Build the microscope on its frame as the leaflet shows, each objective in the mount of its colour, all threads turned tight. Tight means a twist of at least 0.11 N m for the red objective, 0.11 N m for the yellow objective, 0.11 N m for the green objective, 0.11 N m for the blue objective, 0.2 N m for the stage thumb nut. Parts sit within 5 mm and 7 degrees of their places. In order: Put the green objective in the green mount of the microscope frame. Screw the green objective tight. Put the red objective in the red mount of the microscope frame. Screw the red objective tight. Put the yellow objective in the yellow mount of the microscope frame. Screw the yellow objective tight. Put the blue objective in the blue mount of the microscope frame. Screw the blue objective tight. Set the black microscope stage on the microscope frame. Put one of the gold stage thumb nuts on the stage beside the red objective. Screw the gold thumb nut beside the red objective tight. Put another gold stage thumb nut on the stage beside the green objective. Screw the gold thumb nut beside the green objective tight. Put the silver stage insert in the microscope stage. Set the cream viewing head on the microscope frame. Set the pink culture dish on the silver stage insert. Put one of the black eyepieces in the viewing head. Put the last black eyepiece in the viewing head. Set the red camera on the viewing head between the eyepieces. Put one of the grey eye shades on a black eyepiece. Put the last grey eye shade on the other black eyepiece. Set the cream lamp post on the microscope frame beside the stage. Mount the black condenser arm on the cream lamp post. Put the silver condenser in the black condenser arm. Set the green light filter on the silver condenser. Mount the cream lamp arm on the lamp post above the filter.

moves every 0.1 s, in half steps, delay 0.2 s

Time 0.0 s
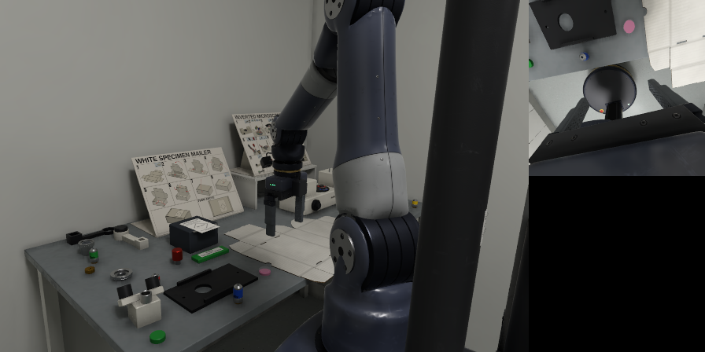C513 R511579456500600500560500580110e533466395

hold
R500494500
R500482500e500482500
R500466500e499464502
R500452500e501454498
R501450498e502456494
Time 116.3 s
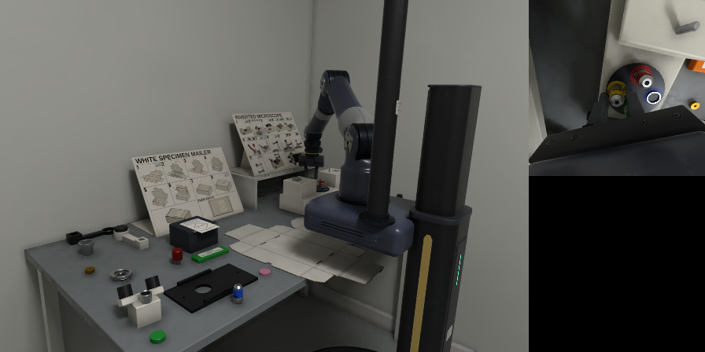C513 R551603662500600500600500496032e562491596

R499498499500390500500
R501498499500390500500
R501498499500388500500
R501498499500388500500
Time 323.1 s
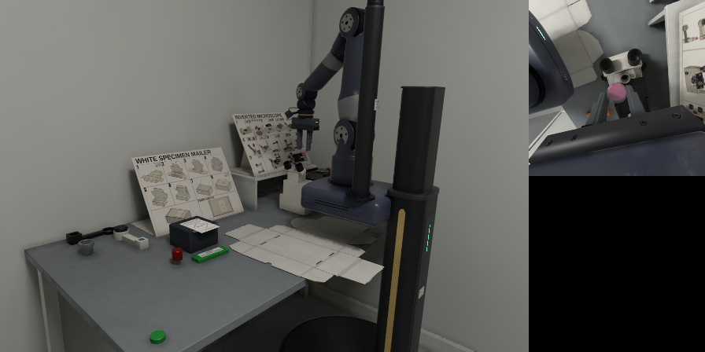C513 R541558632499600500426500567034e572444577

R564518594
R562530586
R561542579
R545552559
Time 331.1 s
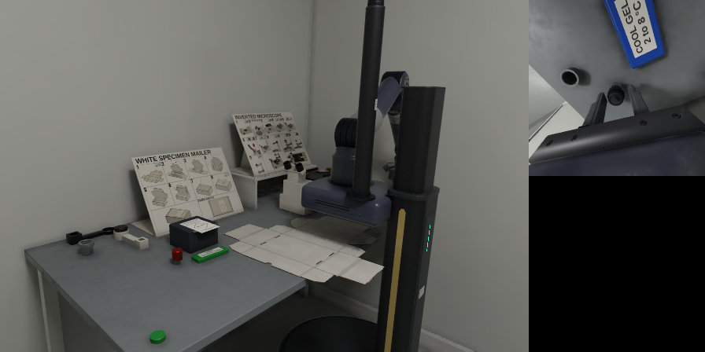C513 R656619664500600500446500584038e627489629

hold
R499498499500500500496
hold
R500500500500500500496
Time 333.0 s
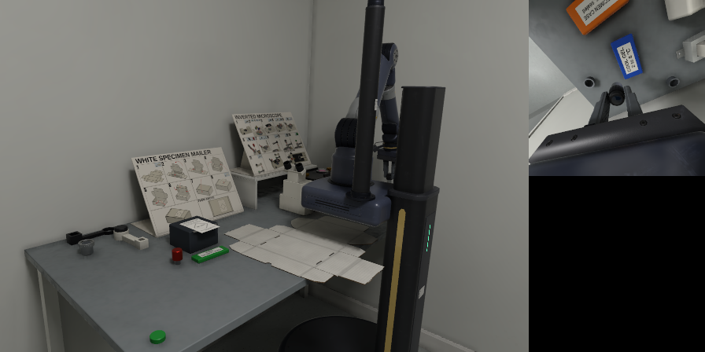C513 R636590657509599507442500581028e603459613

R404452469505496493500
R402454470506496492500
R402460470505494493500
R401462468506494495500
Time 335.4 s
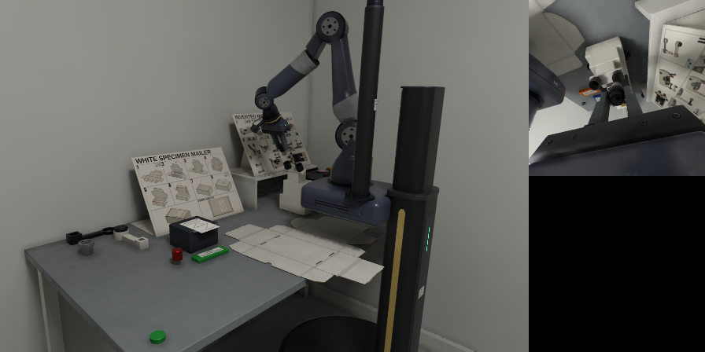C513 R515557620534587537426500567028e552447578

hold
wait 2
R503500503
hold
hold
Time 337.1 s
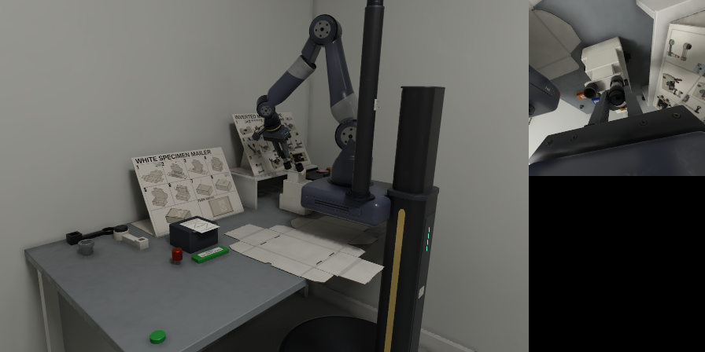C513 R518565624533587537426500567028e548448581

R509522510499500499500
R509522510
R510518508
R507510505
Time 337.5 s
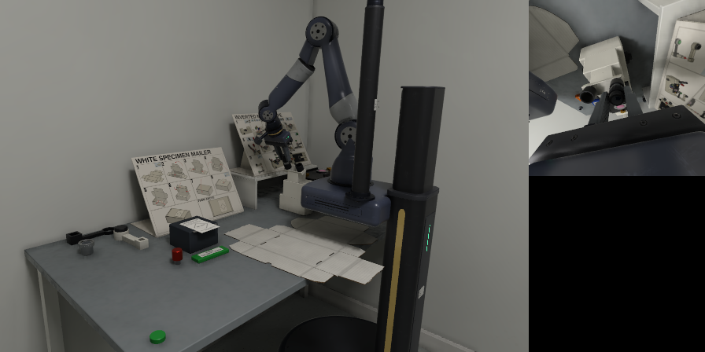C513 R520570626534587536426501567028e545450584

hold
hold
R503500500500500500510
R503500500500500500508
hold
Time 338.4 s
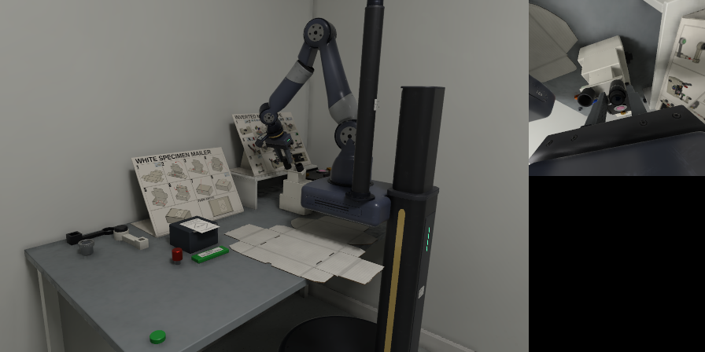C513 R520571626534587537426501567036e544450584

R493480493
R488462487
R496456498499502501500
R510462520496506504503
R529468552494508505500
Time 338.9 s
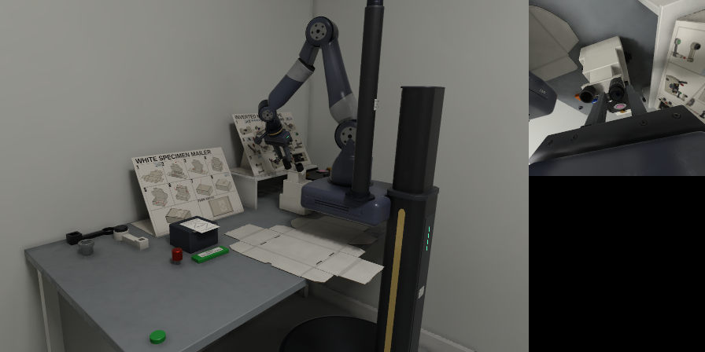C513 R519566625534587537426501567036e548448582

R542474576494510508500
R550480587494510508500
R552486590493510507503
R554492592493510507500
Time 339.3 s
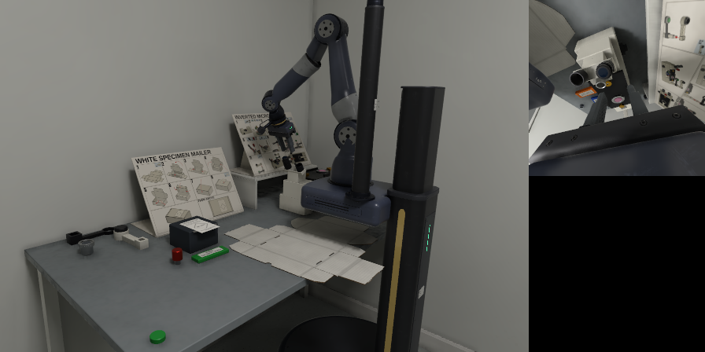C513 R525559637531590530430500572039e556447585

R552496593495512507500
R552498590495512507500
R552500590494510508504
R552504590494510508500
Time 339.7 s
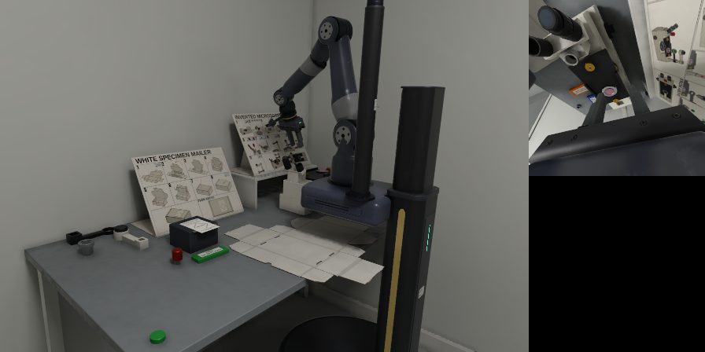C513 R536558657529593523437500577042e559448594

R555508593494510508500
R552510590497510508500
R551514589497510508500
R551518589497510508500
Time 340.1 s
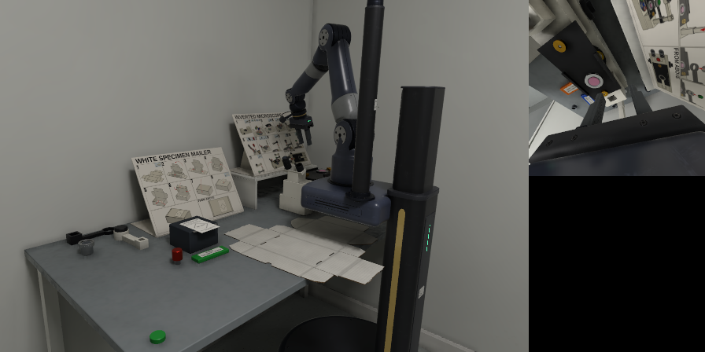C513 R547559677524596516443501582046e561453607

R551522589495512510500
R551526586495512510500
R550530584497510508500
R550536584497510508500
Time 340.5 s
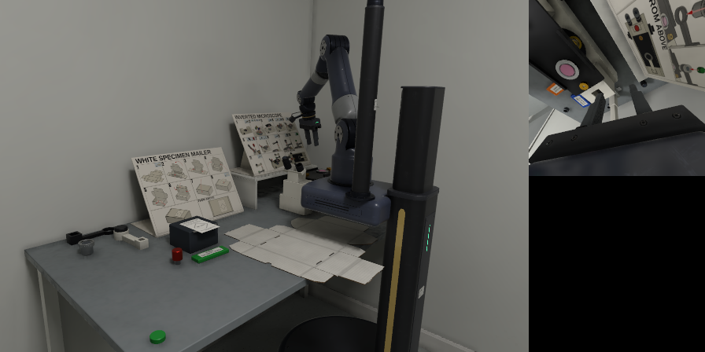C513 R558563697518598510450500587046e565462623

R547542582497510508500
R546550580495510510500
R542558576495510510500
R539568567498512510500
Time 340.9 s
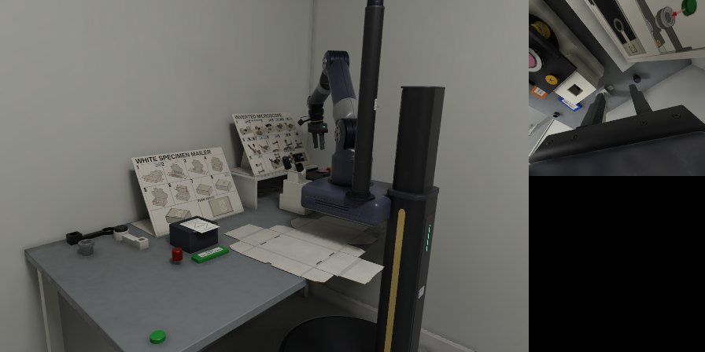C513 R568572715512599506457500590046e570476639

R534576558498512510500
R526584547498510510500
R518590535498510510500
R512580522498508507500
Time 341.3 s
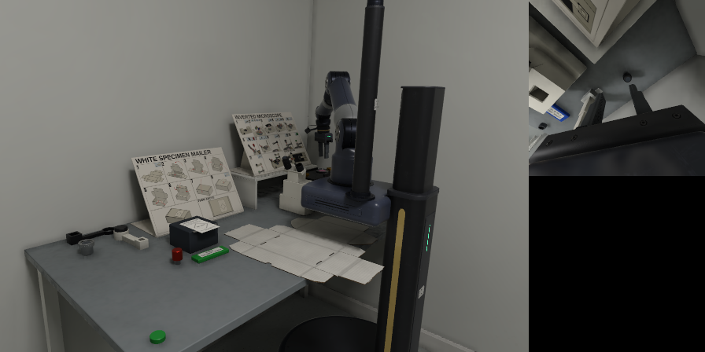C513 R576588730505600501464501593046e576497653

R505566512500506506500
R500540503
R500520497
hold
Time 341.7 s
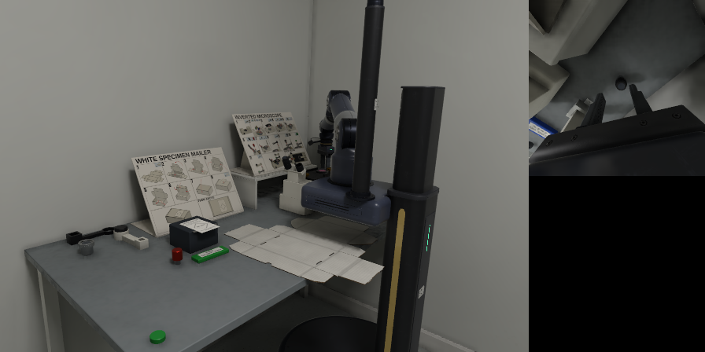C513 R578604734500600499469501595046e578511657

hold
hold
R500498500
hold
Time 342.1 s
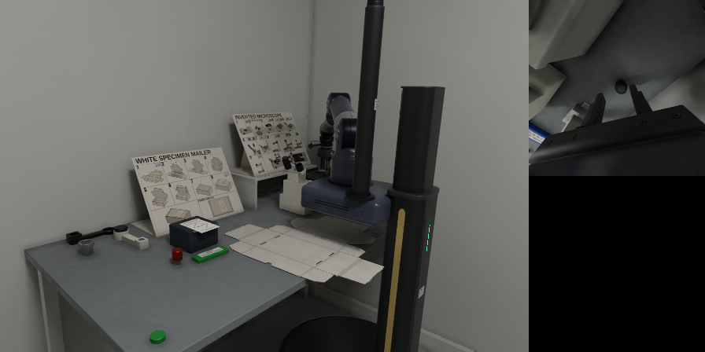C513 R578606734500600500469500595046e578511657

hold
R500498497
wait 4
R499496496
hold
hold
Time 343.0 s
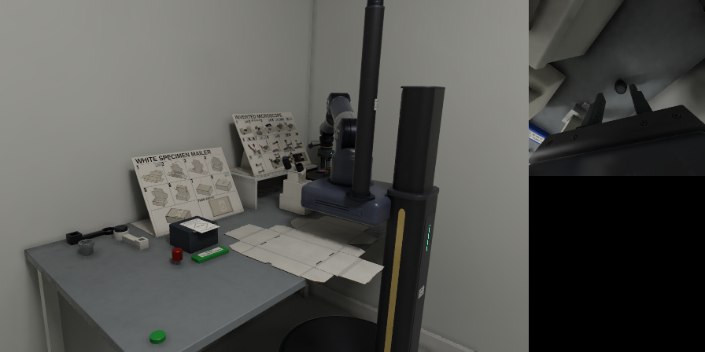C513 R578606734500600500469500595046e578511657

hold
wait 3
R508518506
R515538513
R512552510
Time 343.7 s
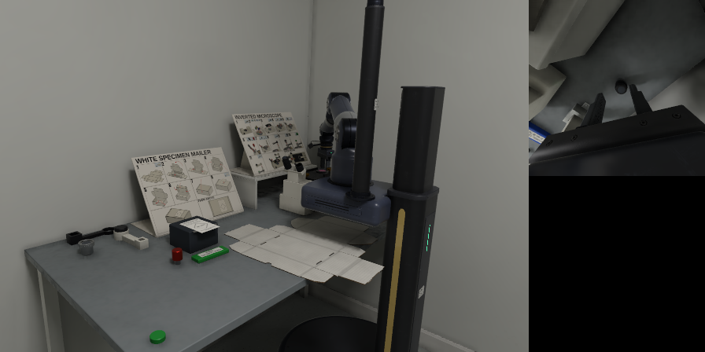C513 R578606734500600500469500595046e578512658

R504548504
R500540500
R501530499
R501514499
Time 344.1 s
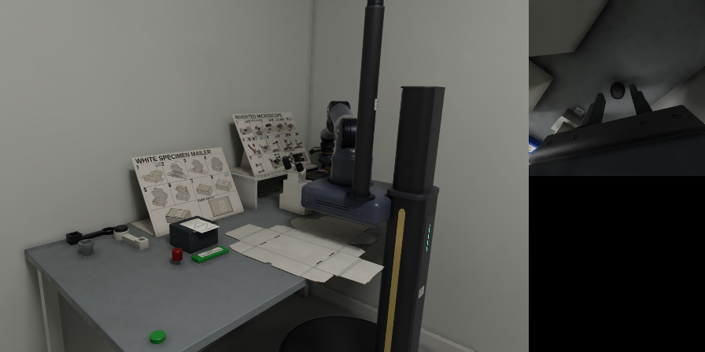C513 R580617736500600500469500595046e579523660

hold
hold
R499496499500500500496
hold
R500498497500500500496
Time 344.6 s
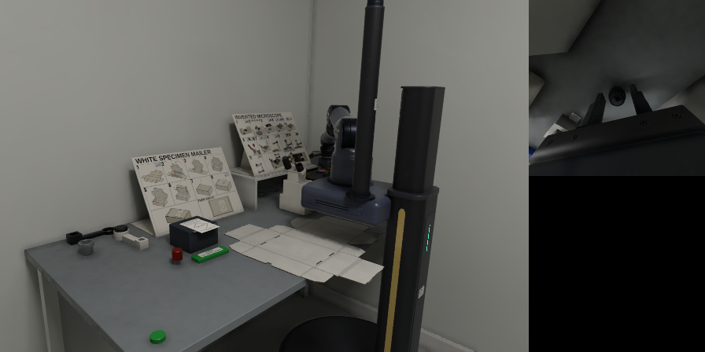C513 R581620736500600500469500595046e579524660

R500498497500500500496
hold
R499498499500500500496
hold
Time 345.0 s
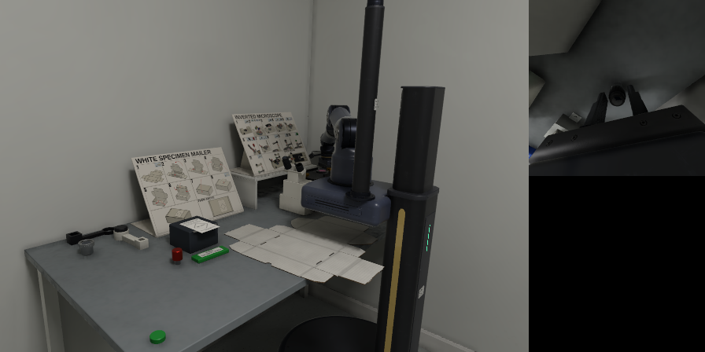C513 R580619736500600500469500595038e579524660

R500498497501500499496
hold
R501498499500500500496
hold
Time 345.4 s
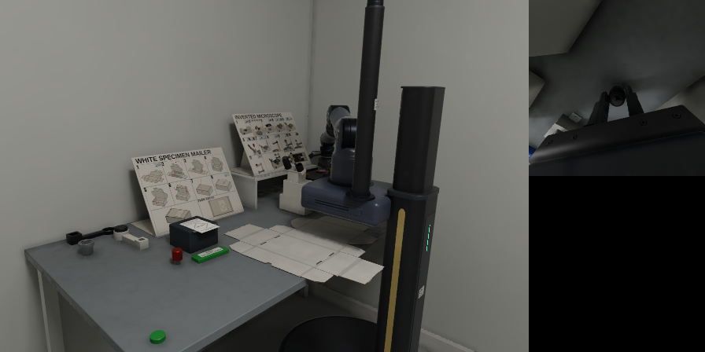C513 R580620736500600500469500595030e579524660

R500498497500500500496
hold
R499498499500500500496
hold
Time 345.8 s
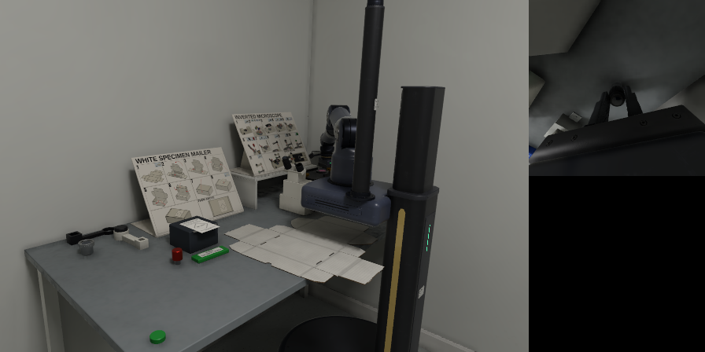C513 R580619736500600500469500595028e579524660

hold
hold
R500470497501500499500
R500440497503498497500
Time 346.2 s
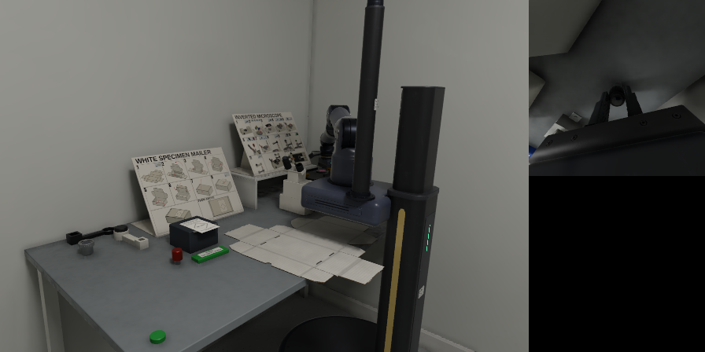C513 R580619736500600500469500595028e579524660

R499410493504496496500
R496400484503496494500
R493392477503496492500
R487392468505496490500
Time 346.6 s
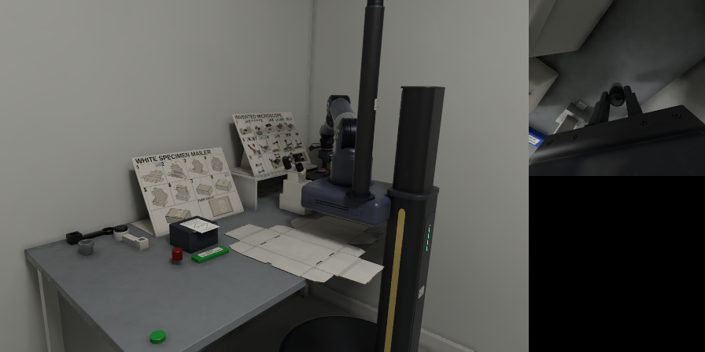C513 R580603735503600502467499595028e578508657

R482398457506496492500
R478404447505496493500
R475410439505494493500
R471416432505494493500
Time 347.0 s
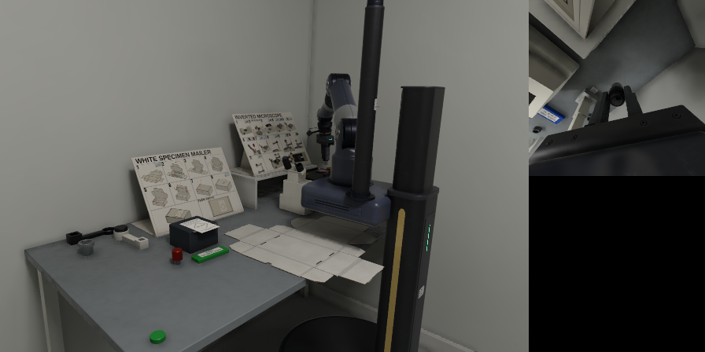C513 R577581727509599507464497593028e574486646

R467426425503496492500
R464432419503496492500
R463442415505496493500
R462448410506496492500
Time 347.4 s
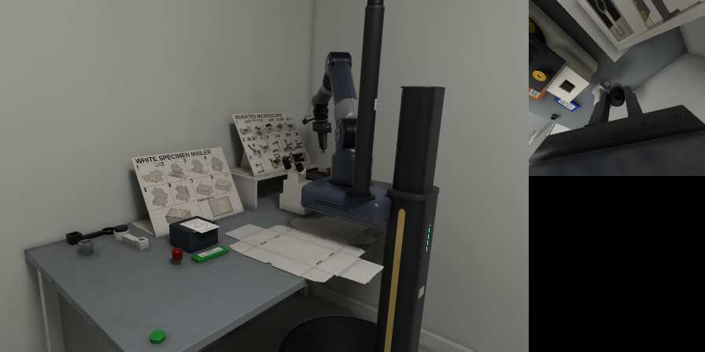C513 R570565711515598511461496592028e570467630

R460456409505496493500
R459460407505494493500
R459466407505494493500
R458470406505496493500
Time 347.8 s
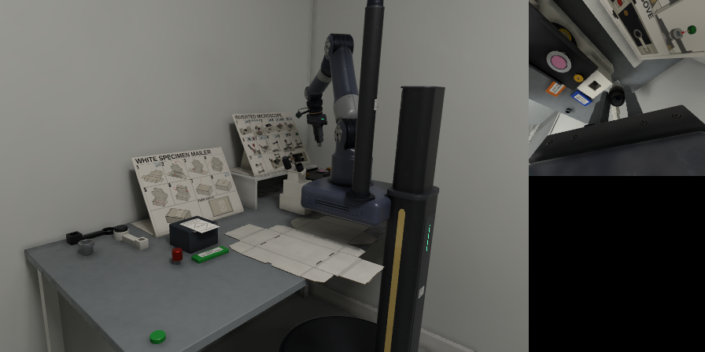C513 R561555691519597516457494590028e566454611

R458476403505496493500
R458480400505496493500
R457484402505496493500
R457488402506496495500
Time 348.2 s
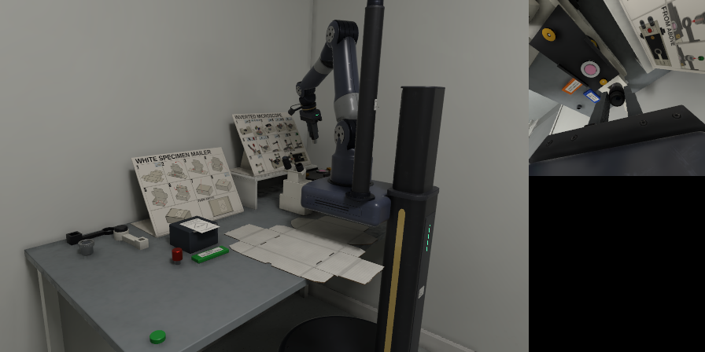C513 R552550671524595521453492588028e566447593

R458492403506496495500
R458496403505496493500
R457500402505496493500
R457504402505494493500
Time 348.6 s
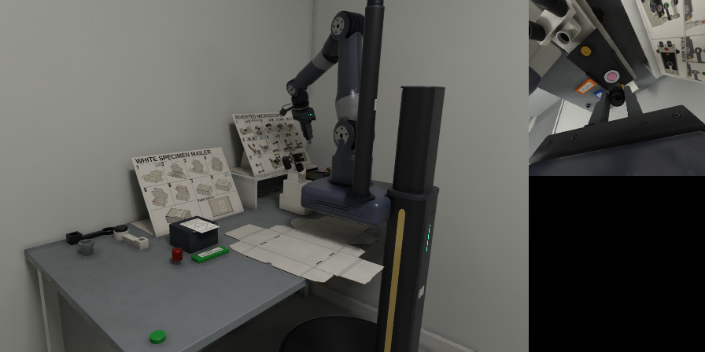C513 R543548649528592527450490586028e568444579

R458508403506494495500
R456512404506496495500
R456516404505496493500
R460522409503496494500
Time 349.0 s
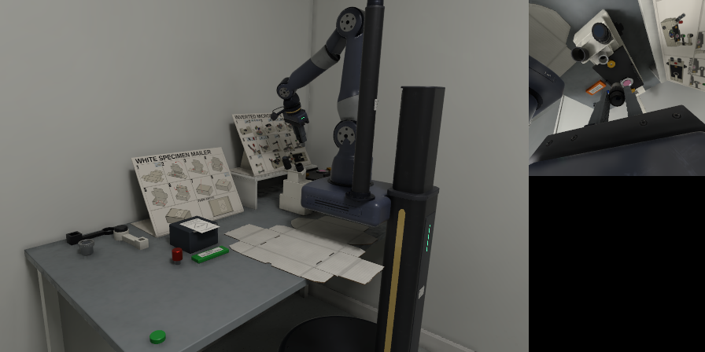C513 R534549628531589533446488583028e571444573

R468530423503498497500
R479532444503498497500
R487526468
R496518490
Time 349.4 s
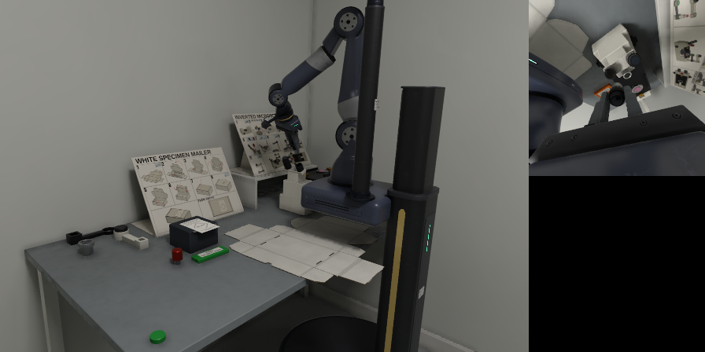C513 R527555611534587537444487582028e565444573

hold
R501502501
hold
hold
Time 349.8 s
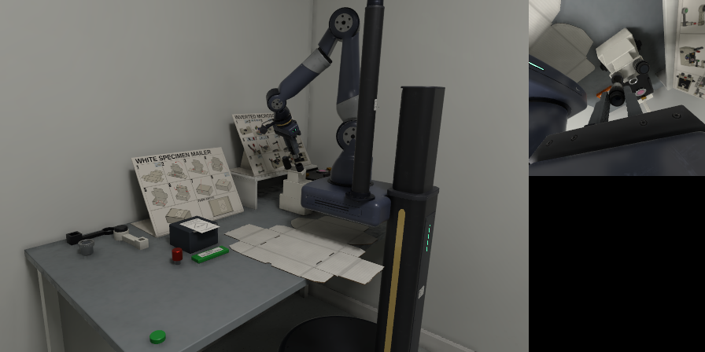C513 R527558609534587537444487582028e563444573

hold
hold
R503500503
hold
R501500501
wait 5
R507514507
R512530513
